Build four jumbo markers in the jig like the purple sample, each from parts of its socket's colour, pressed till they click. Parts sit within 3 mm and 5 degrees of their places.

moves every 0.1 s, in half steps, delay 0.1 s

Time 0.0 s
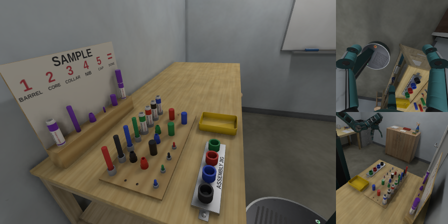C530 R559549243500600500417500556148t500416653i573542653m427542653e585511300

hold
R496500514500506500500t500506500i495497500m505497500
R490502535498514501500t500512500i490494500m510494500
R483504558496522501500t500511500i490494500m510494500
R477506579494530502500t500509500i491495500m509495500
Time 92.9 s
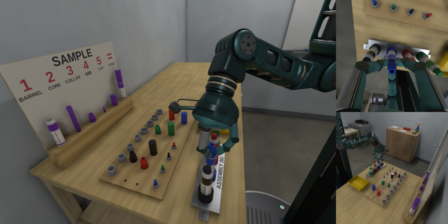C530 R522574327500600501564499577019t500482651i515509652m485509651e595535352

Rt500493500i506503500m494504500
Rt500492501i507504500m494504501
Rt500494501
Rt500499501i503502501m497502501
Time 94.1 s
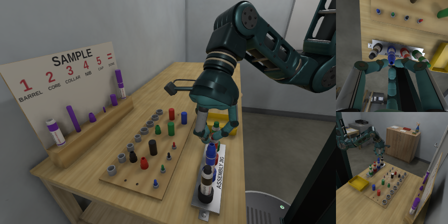C530 R519562327500600501564499577015t500483650i513507649m488507649e588534351

R414536524
R410546524498500500500
R410550524
R410550524
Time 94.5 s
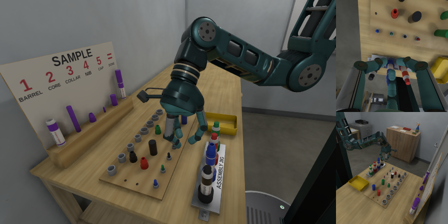C530 R499570333501600500564499577027t500478652i519511652m481511652e571531350

R410548524
R414546522
R421546519
R443540515
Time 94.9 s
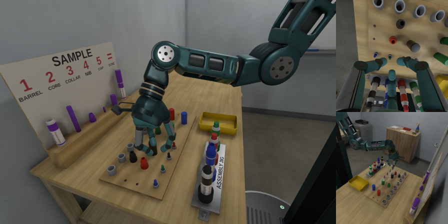C530 R482579337501600500564499577027t500478652i519511653m481511653e559527351

R467528509
R486516503
hold
R502500500
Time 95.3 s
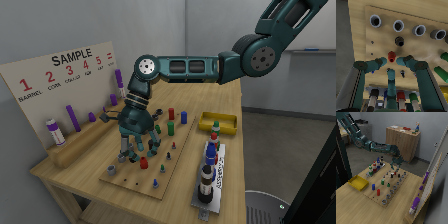C530 R473586339501600500564499577027t500478652i519511653m481511653e550522352

hold
R500502500
R500512500
R500524500
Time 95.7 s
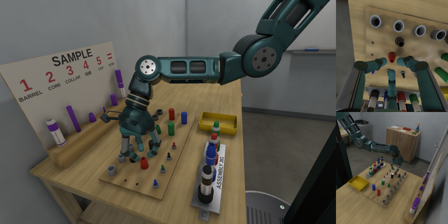C530 R473586339500600500564500577027t500478652i519511653m481511653e550522352

R500534500
R500538500
R500532500
R498522500
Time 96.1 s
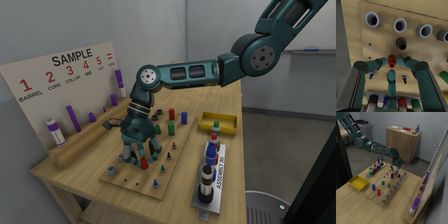C530 R474594339500600500564499577027t500478652i519511653m481511653e549521352

R498510500
hold
hold
Rt500505500i496497500m504497500
hold
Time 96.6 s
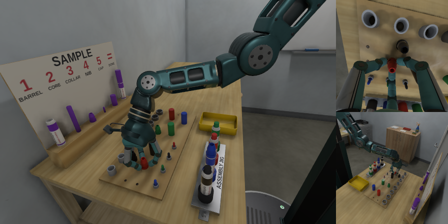C530 R473596339500600500564500577027t500478652i519511653m481511653e548521352

Rt500505500i495497500m505497500
Rt500505500i495497500m505497500
Rt500505498i493496497m507496497
Rt500514492i481489488m519489488
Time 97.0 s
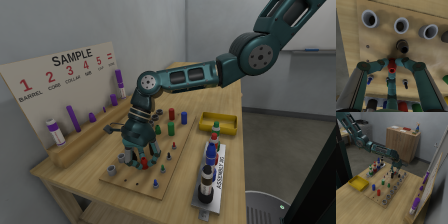C530 R473596339500600500564500577019t500483653i515509653m484509653e548521352

Rt500523486i471483478m529483478
Rt500525484i469482475m531482475
R502490500t500524485m530483476
R502472500
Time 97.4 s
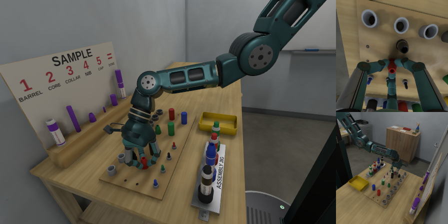C530 R473596339500600500564500577015t500485652i514508652m486508652e548521352

R512452501m530483477
R526434502
R546430502
R562434502
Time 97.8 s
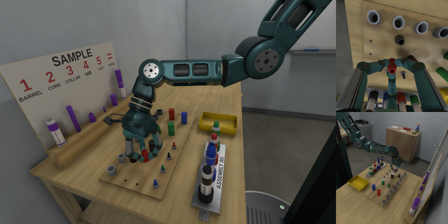C530 R476586339500600500564500577015t500485651i514508652m486508652e553524352

R577444503
R585454502
R591462502
R593468504
